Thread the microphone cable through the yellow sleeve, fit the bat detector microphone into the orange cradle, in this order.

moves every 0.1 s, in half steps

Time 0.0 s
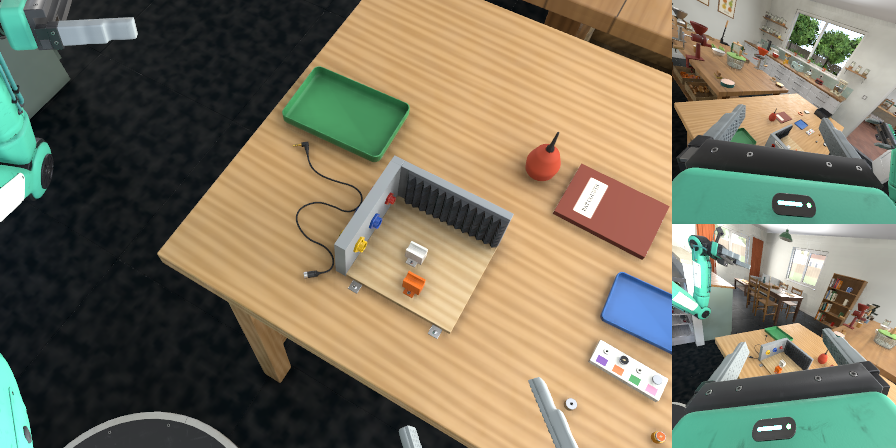C563 R524635277475507596587457526110e498705183 L443620383599508512513476404110e365705384

R498498499500500500493 L498498496500500500495
R499508507497498498500 L505510494502502504500
R498522522489496494488 L515526491505506509491
R499540540480492489500 L526546487506512515500
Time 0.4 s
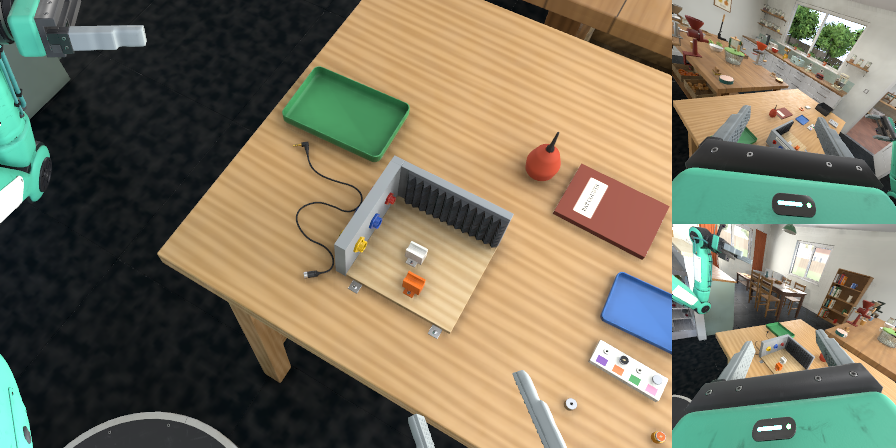C563 R524639281473514595585456530091e499704184 L445625381599512509511479403096e364705383

R499554556473488486487 L535564482508516522490
R500560564471488485500 L540574478510518526500
R499562566470488484488 L540578475512518527490
R497564564468488485500 L538580471512518527500
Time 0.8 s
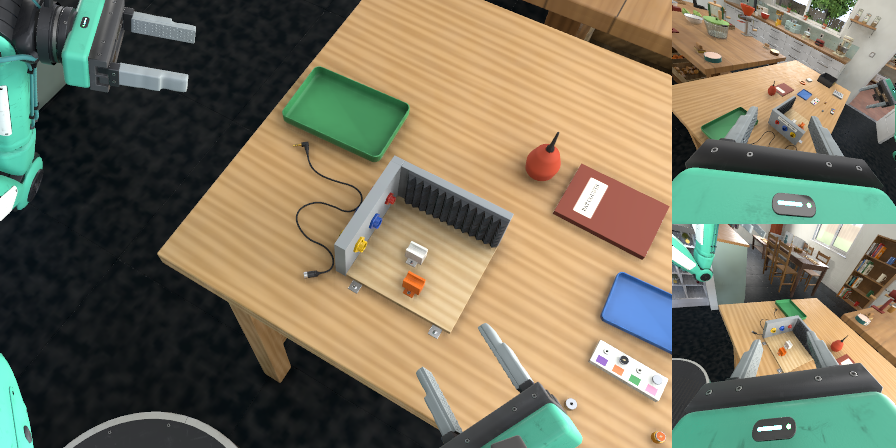C563 R524653295467538587576456548066e505697190 L454641377595531497501487401076e360707381

R499564563468488485487 L538580469512518527490
R501562562468488482500 L538580469512520527500
R501562562468488482487 L539578470512520527490
R501562562470488484500 L536578470512518527500
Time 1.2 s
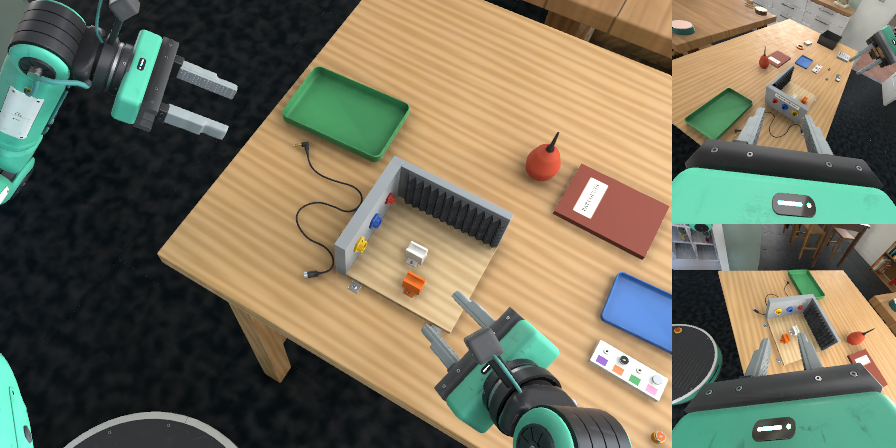C563 R525667310465561571565461565040e510689201 L463659370586550487488495401056e357704383

R501562562470486484500 L534578471510518526490
R501560560470488484500 L535578469510518526500
R502558558470488484500 L535578472512518527490e523472529
R503548548474490487500 L536578475512518527500e536474529
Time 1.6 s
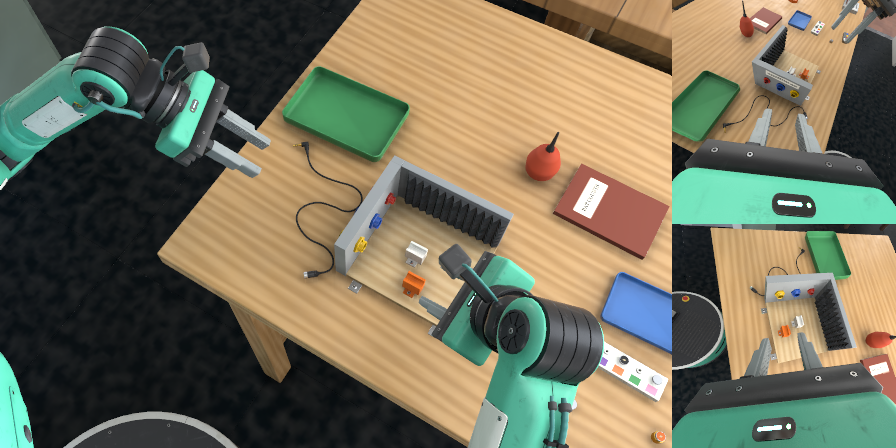C563 R526681323467579552554471579040e512680216 L470677364572567481475499403036e359698388

R501534534482494491500 L536576475512518527496e544480525
R501520518488496493500 L537574473512520527500e556488519
L536574475512520527500e564498510
L534574476510518526500
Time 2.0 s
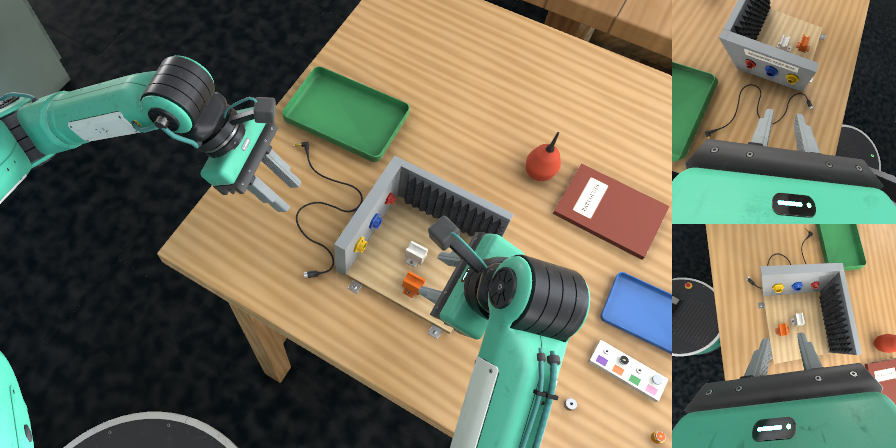C563 R526685327469584545551475582040e512676223 L479695359553582478461501408032e370695392

L533570475511516524500
L526558480509514520500
L520542485506512515500
L510524490503506510500
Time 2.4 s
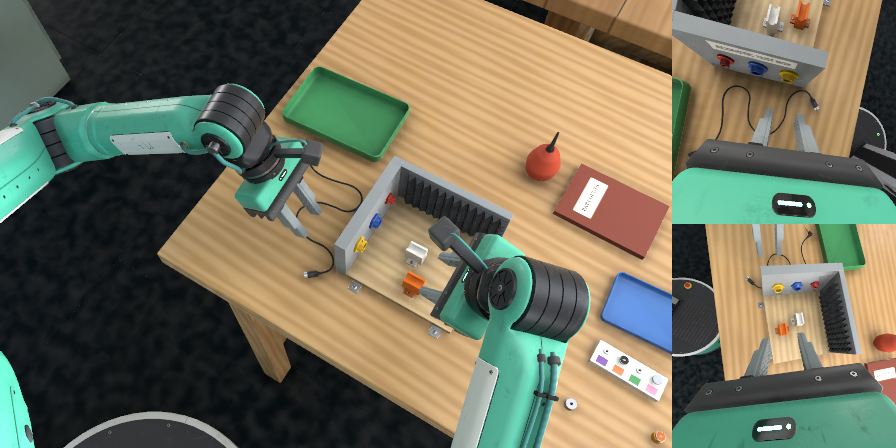C563 R526685327469584545551475582040e512676223 L484707356539589478452500412032e381697391

R497498498 L504508495502502504500
hold
hold
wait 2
L498496496
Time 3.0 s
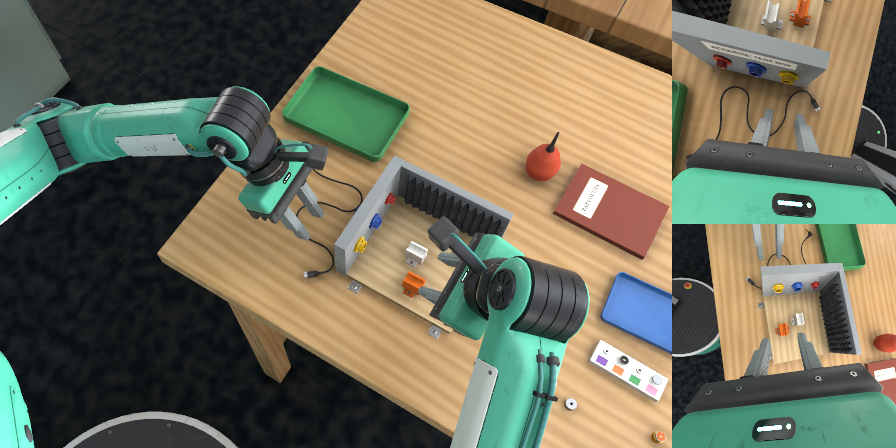C563 R526685327469584545551475582040e512676223 L484707356538590479452500413032e383697391

R498496496 L497496495
hold
hold
L500498497500500500497
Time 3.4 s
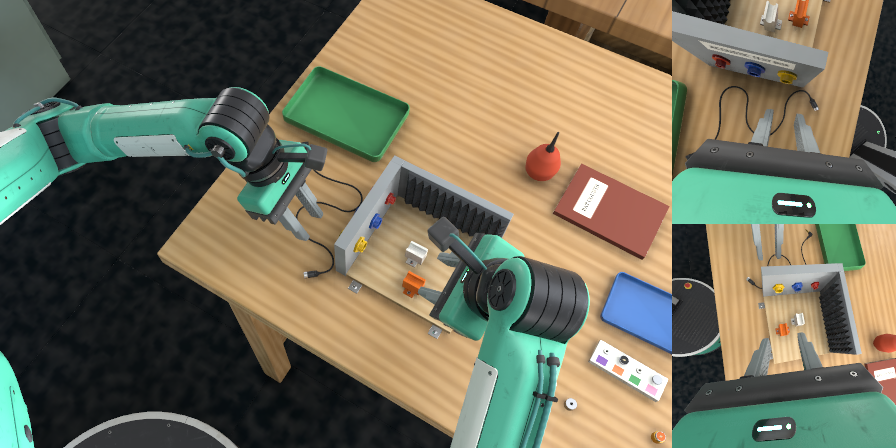C563 R526685327469584545551475582040e512676223 L484707355538590479452500413032e383697391

L502506494503502505500
L505514491507506513494
L510522487511510519500
L511526486514512521500
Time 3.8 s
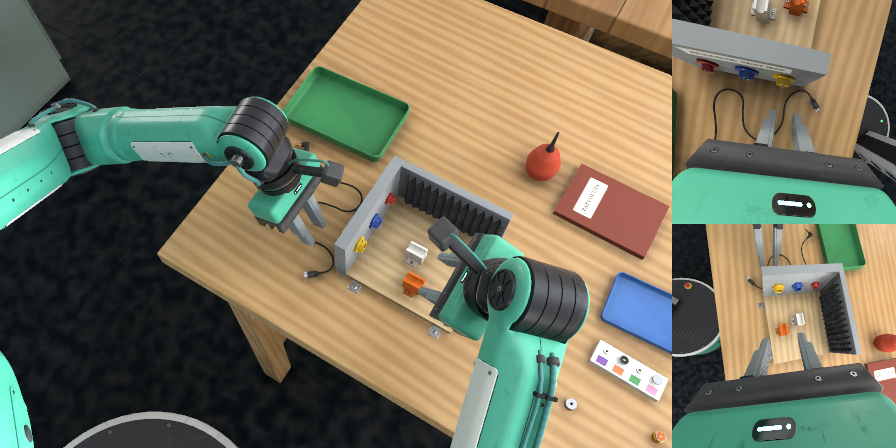C563 R526685327469584545551475582040e512676223 L486711354527595483447500415023e389697391

L510524487514510518500
L506520489510506513495e536492500
L503520492
L504518495500500503500
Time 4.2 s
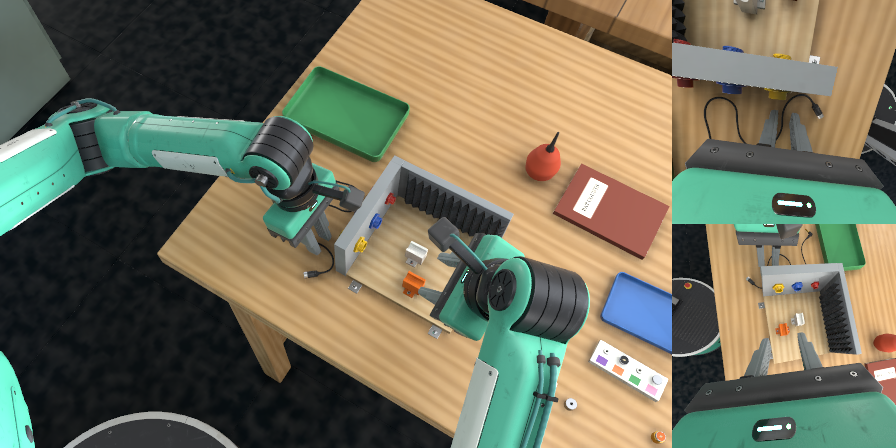C563 R526685327469584545551475582040e512676223 L487716352519597487443500418018e396696390

L501510496
L500502497
L500498497501500498482
hold
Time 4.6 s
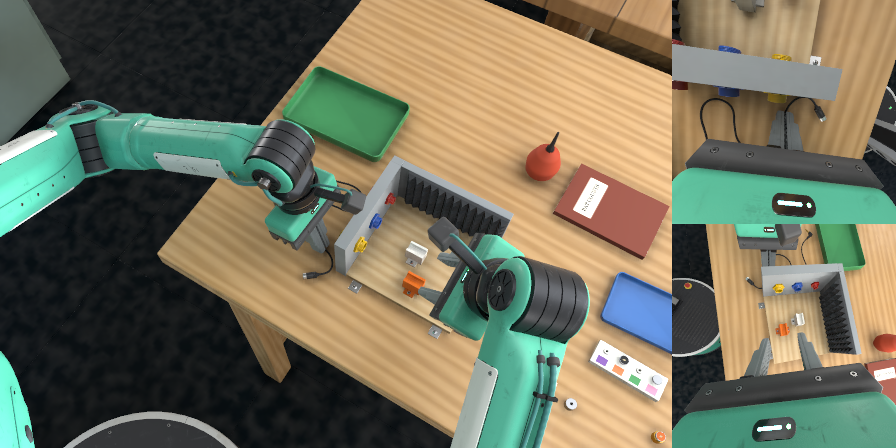C563 R526684327469584545551475582040e512676223 L488717352519597487443500418001e396697390

hold
hold
hold
hold
L479492504
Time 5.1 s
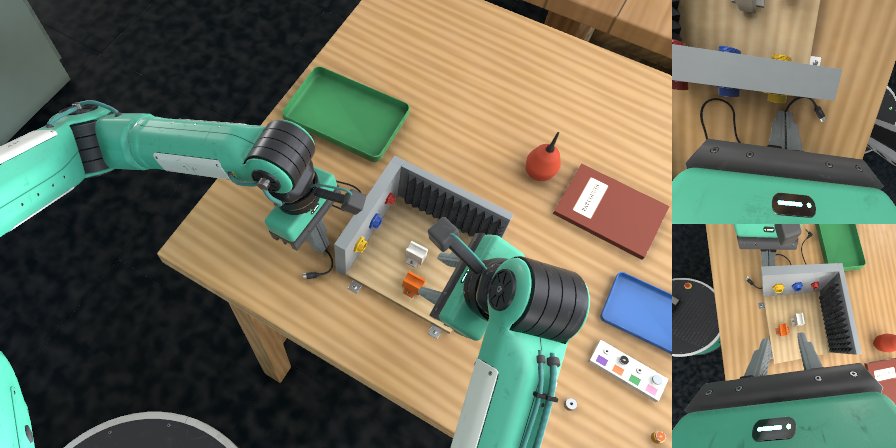C563 R526685327469584545551475582040e512676223 L487717352519597487443500418001e396697390

L458488510
L441490517
L433496521
L439500518499504502500
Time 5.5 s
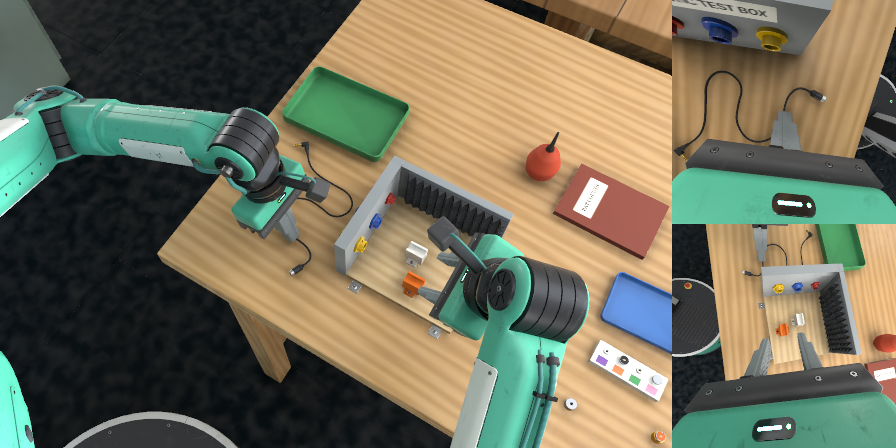C563 R526684327469584545551475582040e512676223 L474716356519597487443500418000e384693394

L454504512499506502520
L476504504
L492500501
hold
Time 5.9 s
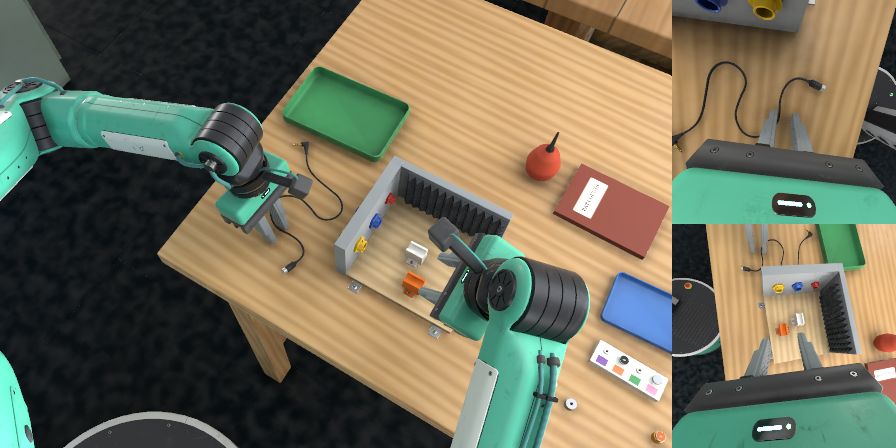C563 R526685327469584545551475582040e512676223 L470717358518597486441500419020e377690396

L500494497500500500510
L502482494501502498500
L507470491500506497500
L513472487493514492500
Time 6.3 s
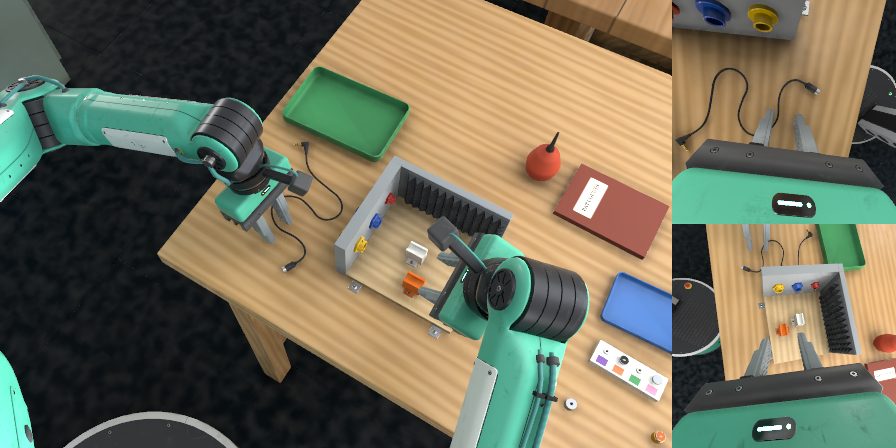C563 R526684327469584545551475582040e512676223 L471713357519597485439500421030e379689397

L518480484489522488500
L519484482487528487500
L519486482487528487500
L516490487489522488500
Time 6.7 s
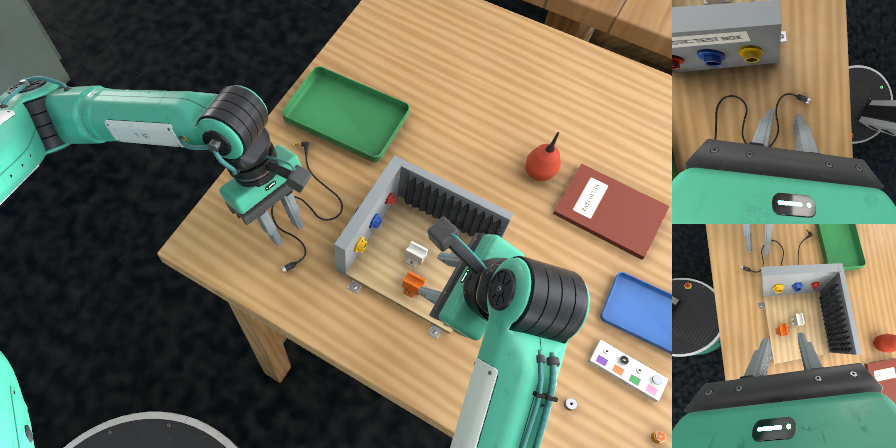C563 R526685327469584545551475582040e512676223 L476710354524593471424499434030e379690396

L510492490492514491500e505512491
L505494494
hold
L500498497500502500500
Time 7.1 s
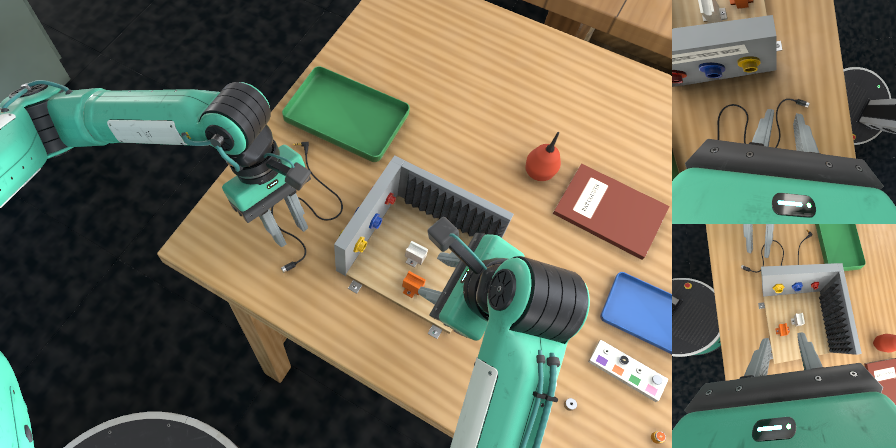C563 R526685327469584545551475582040e512676223 L477709353525591468422500438030e380691395

hold
hold
L498500496504506501500
L501502493506514502500
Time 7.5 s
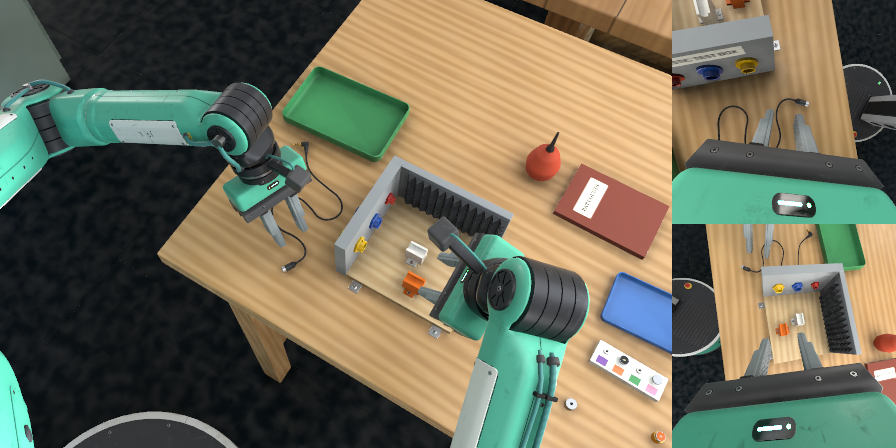C563 R526685327469584545551475582040e512676223 L477710353523592468419500441030e380691395

L505504491509522505500
L505506491512528504496
L505508491512530504500
L505508491512530504500
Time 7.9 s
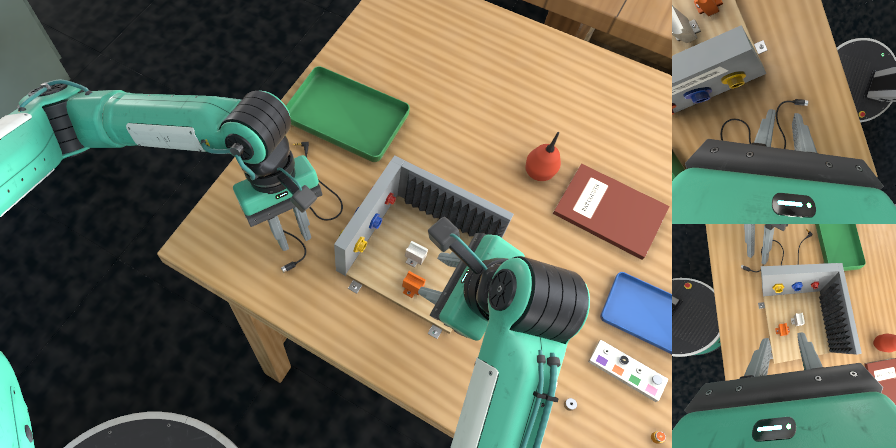C563 R526685327469584545551475582040e512676223 L478712351514595472409502459026e387691395

L505506491512530504500
L506506492512530504496e536488503
L506506492511528506500e535484505
L505506491511528506500e532482505
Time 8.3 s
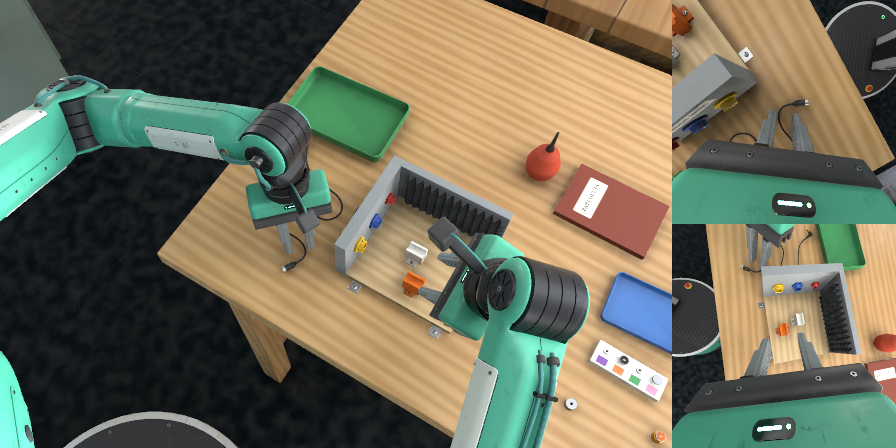C563 R526684327469584545551475582040e512676223 L480713350505597478402501481022e394688396

L503508492508522503500e523482506
L502508494506514502496e516486505
L499512494504508501500
L499516494
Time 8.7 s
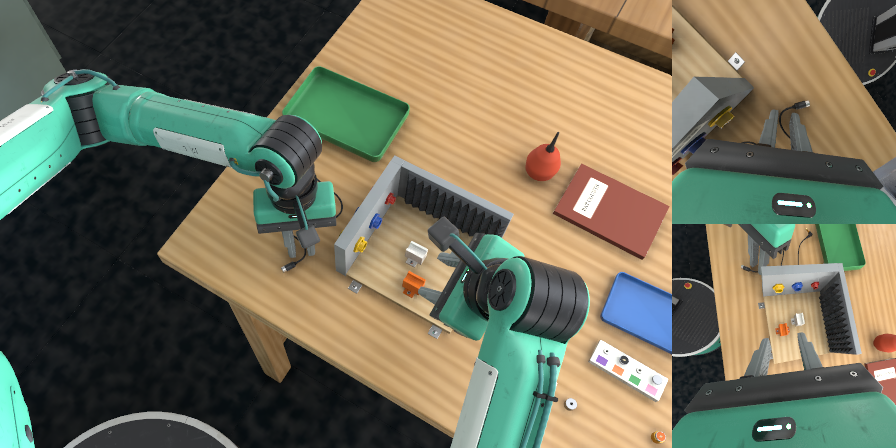C563 R526685327469584545551475582040e512676223 L480716349501598481400500491018e398686396

L499512494
L500502497
L500498497500500500482
hold
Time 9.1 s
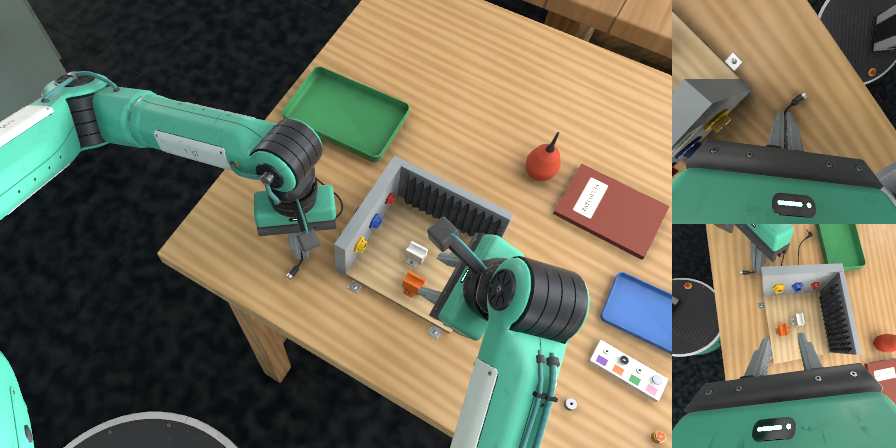C563 R526685327469584545551475582040e512676223 L480717349501598481400499491001e397686396

hold
hold
hold
hold
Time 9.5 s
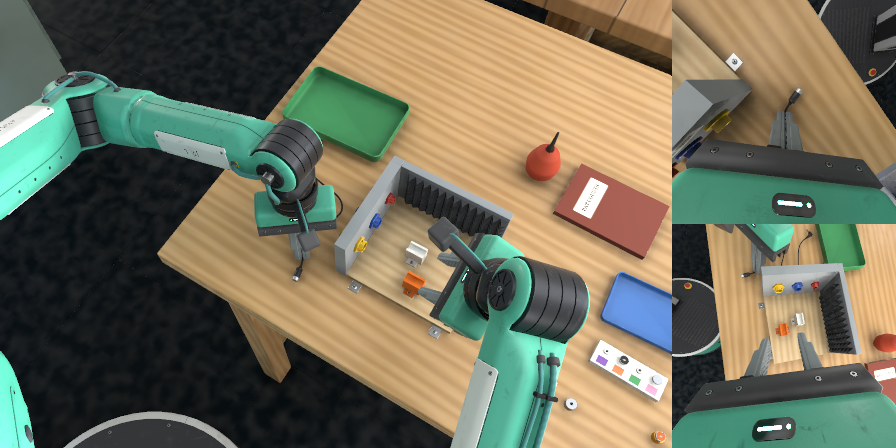C563 R526685327469584545551475582040e512676223 L480717349501598481400500491001e398686396

L500480500498492499500
L500460503497484498500
L500454503497478495500
L500462503497476495500
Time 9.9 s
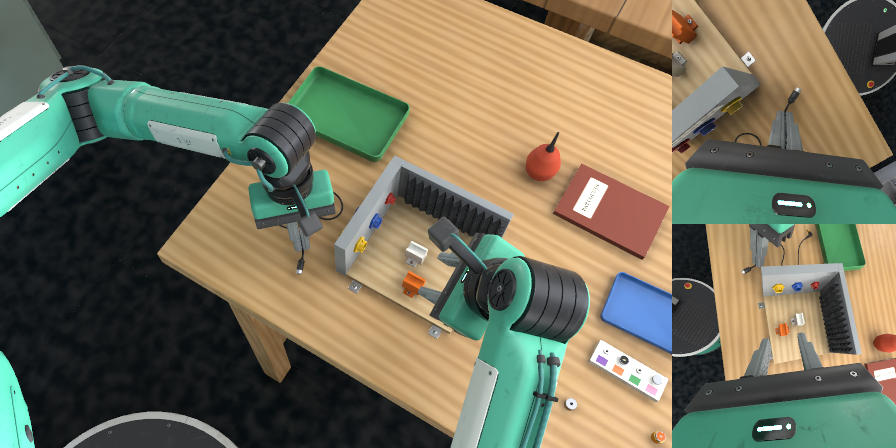C563 R526685327469584545551475582040e512676223 L481710350506598479402502478001e397684397

L499476504494472495500
L501488506494468495500
L501494506494464495500
L502496507492464494500
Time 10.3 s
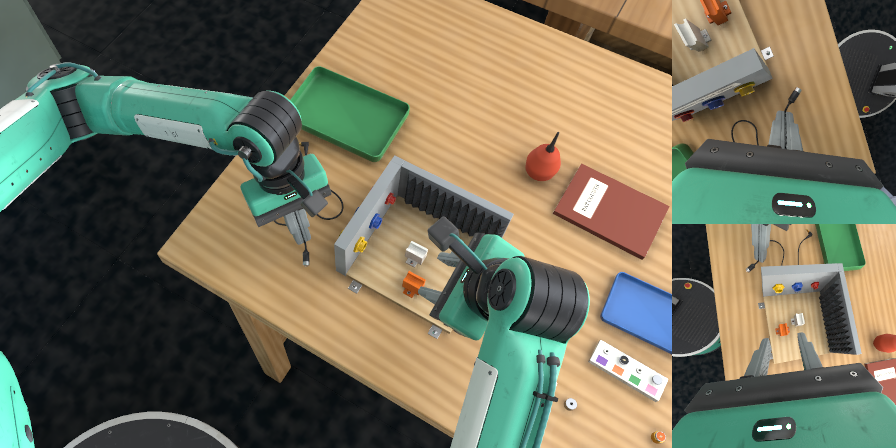C563 R526685327469584545551475582040e512676223 L481708351515596477411503454001e392684398

L502496507492466494500
L501496506494466495500
L501494506495466493500
L502494507495464493500
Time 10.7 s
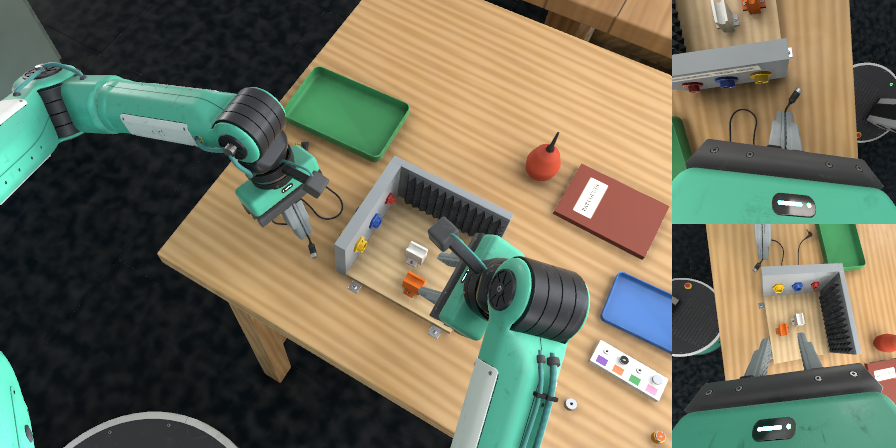C563 R526685327469584545551475582040e512676223 L482707353525594478426504433001e387684399

L502494507494464495500
L502496507492466494500
L501494508494466495500
L499494507494466495500
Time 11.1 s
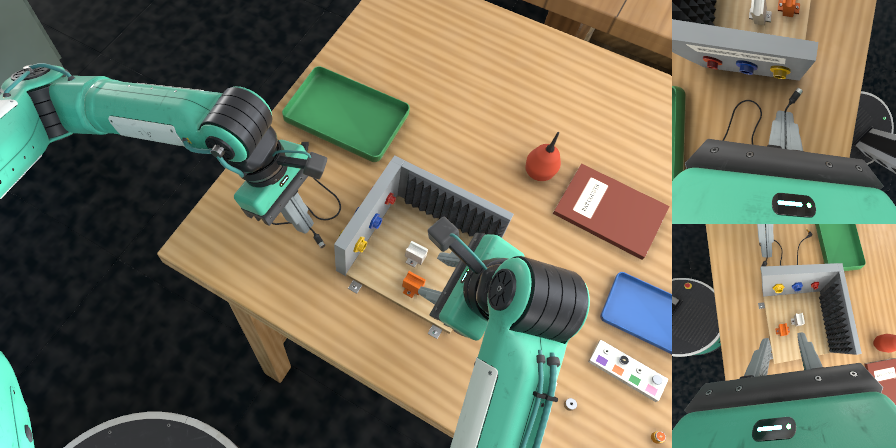C563 R526685327469584545551475582040e512676223 L482706355534592481447502415001e382685399

L501494508495466493500
L501496508495468493500
L501496506495474496500
L499496502497482498500e498512493
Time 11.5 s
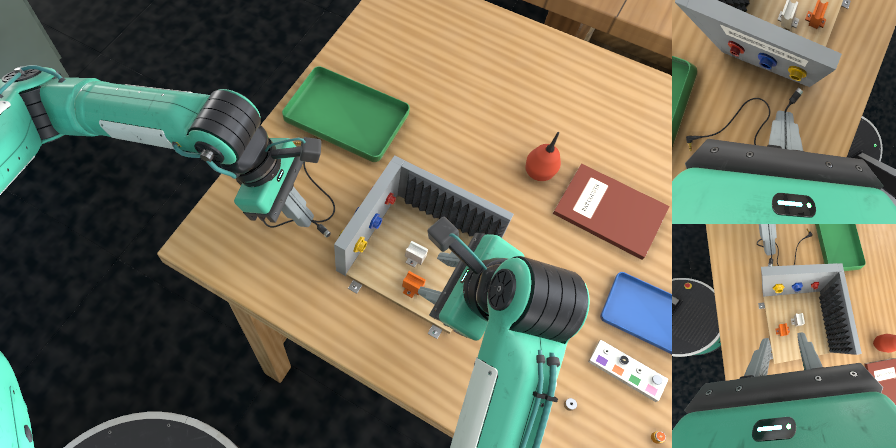C563 R526684327469584545551475582040e512676223 L483706357541590485466500406001e379686399

hold
L500498497
L500498497500500500500
hold
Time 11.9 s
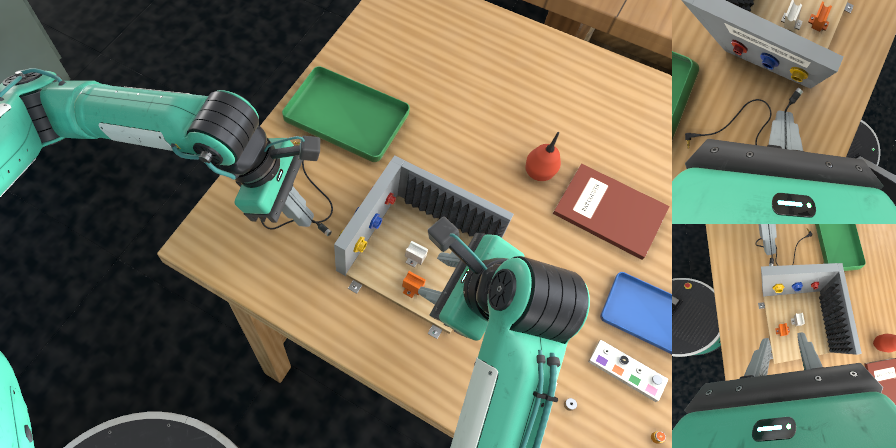C563 R526685327469584545551475582040e512676223 L483706357541590486468500405001e379687398

L498498499
hold
L501500498
L512506502
L522510502
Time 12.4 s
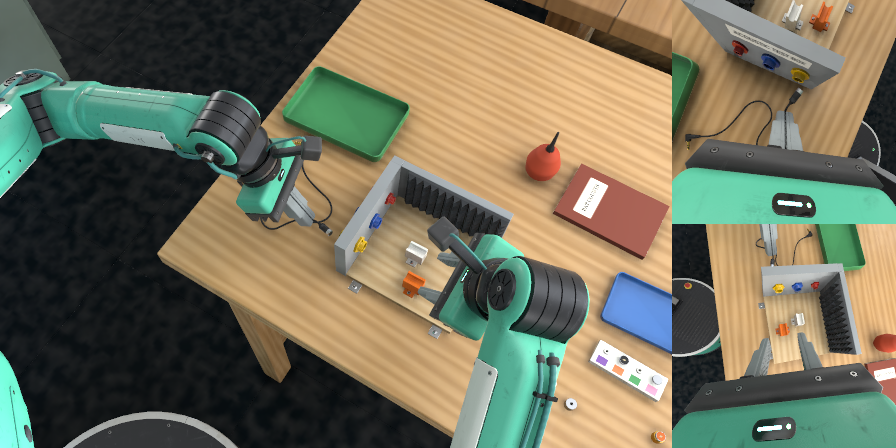C563 R526684327469584545551475582040e512676223 L484707358542590486468500405001e379687398

L522506497
L519498489502500501500
L514494486503498505500
L510494485503500510500
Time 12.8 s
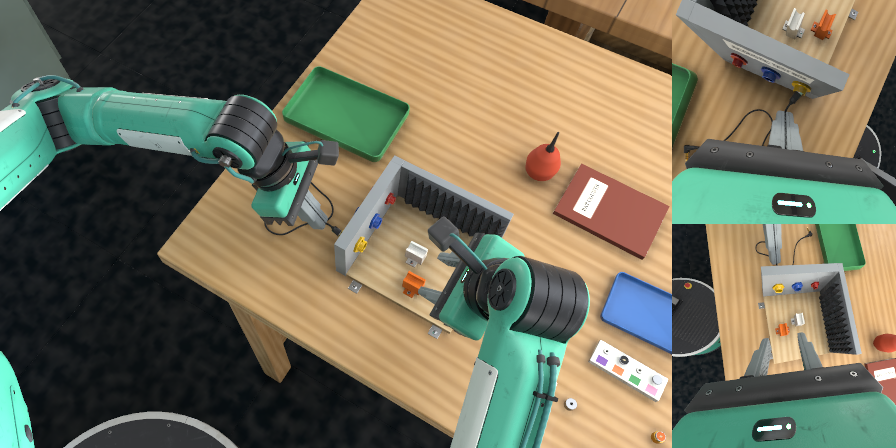C563 R526685327469584545551475582040e512676223 L488708357540591487469500405001e386689396

L510492485504502511500
L510492487504506511500
L511494486504512511500
L514496486504518508500
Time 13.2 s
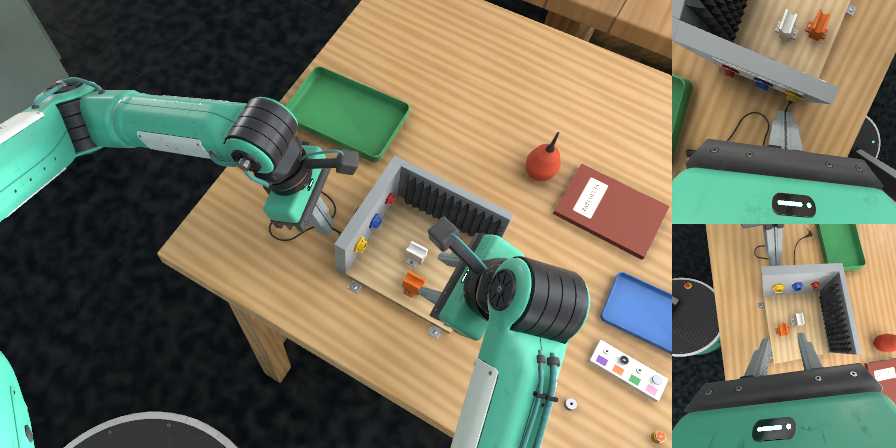C563 R526685327469584545551475582040e512676223 L491707354531594488464500407001e394689395

L513496487502520507500
L509496489502516507521
L503498492502508504500
hold
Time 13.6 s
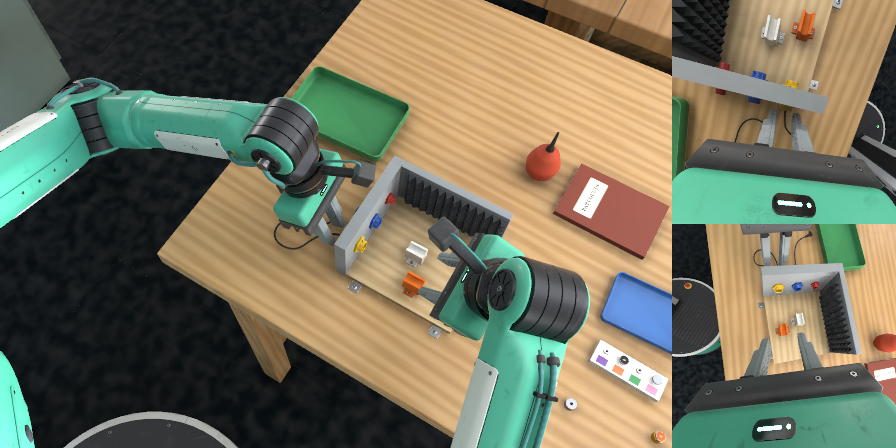C563 R526685327469584545551475582040e512676223 L493706352526596486454500411022e400689394

hold
L497494500501500498517
L490482503500502497500
L481472508495502493503
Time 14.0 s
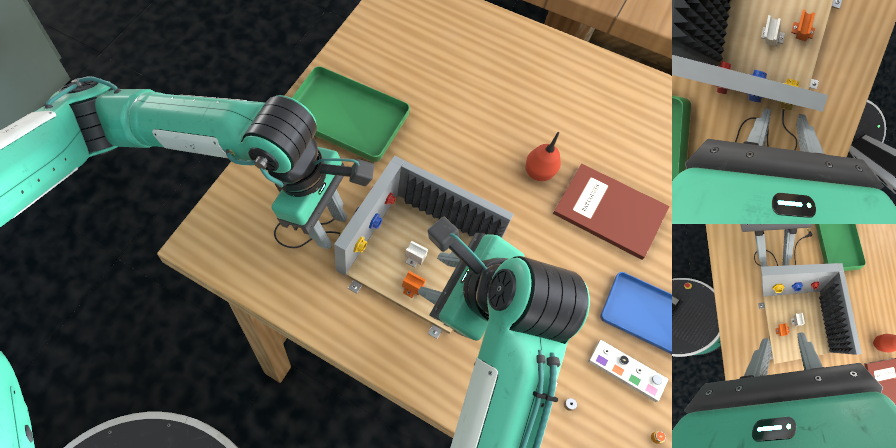C563 R526685327469584545551475582040e512676223 L492705353526595486453500412039e399688395

L470476512491506485500
L466486514489510478500
L470492512491508480500
L478492508493506487500
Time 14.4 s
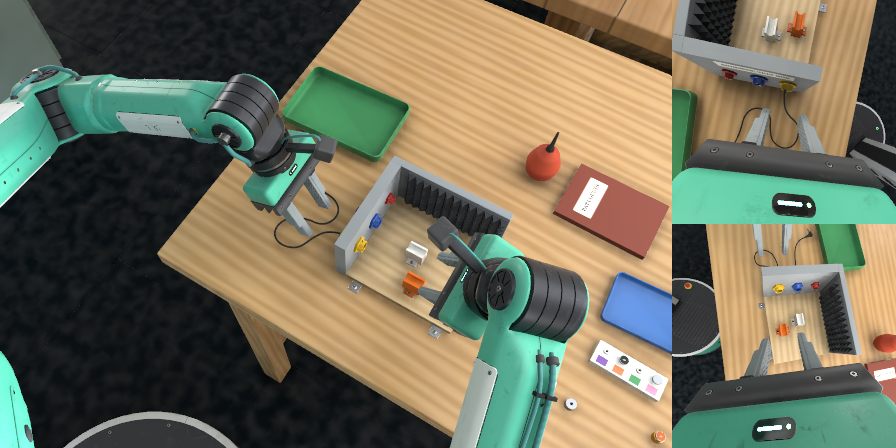C563 R526684327469584545551475582040e512676223 L486702356537590478449500414042e384686398

L489494501495504493500
L497498498498500496503
L500498497500500500500
hold
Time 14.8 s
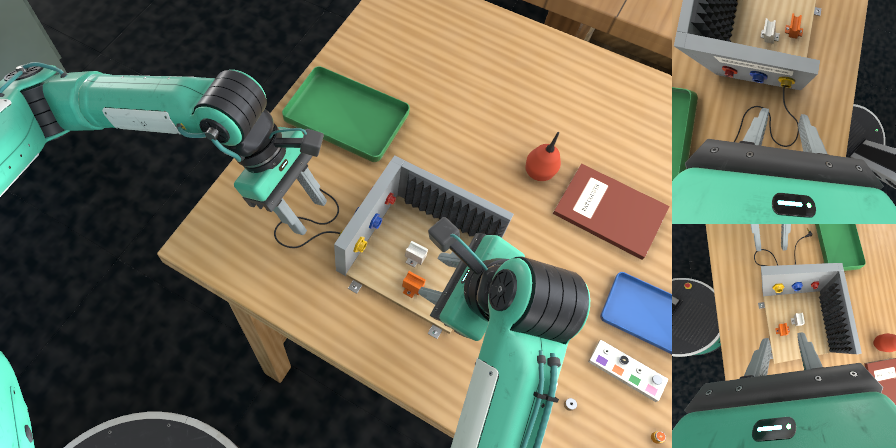C563 R526685327469584545551475582040e512676223 L485701356540588475447500415045e381685399

L500498497
hold
hold
L500498497501498498497
L500500497501492498497
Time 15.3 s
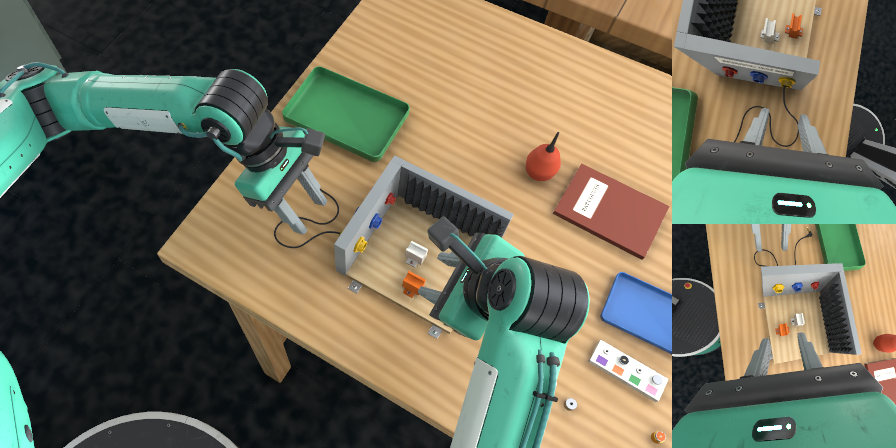C563 R526685327469584545551475582040e512676223 L485701356540588475448500415042e381685399

L498502496500486500500
L499504494500478500500
L501506493500474500500
L502508491500472500500
